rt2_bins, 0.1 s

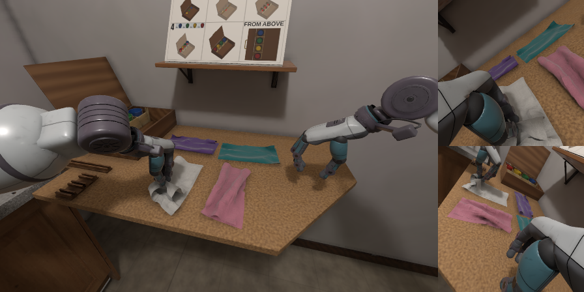R 681 -183 1008, 0 0 -100, 46 89 0, 40, tips 21 28 153, 30 88 155, 6 88 154. L 617 246 969, 1 2 -100, -100 8 0, 0, tips 20 -43 153, 29 -60 154, 6 -60 153. Base. Head 10 32. Camera 248 15 1326, 84 14 -52, 17 -99 0

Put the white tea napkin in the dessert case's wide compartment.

0 128 128 128 128 128 128 170 128 128 128 128 128 128 128 128 128 126 128 124 128 128 128 254 128 128 128 128 128 128 128 128 128 128 128 128 128 128
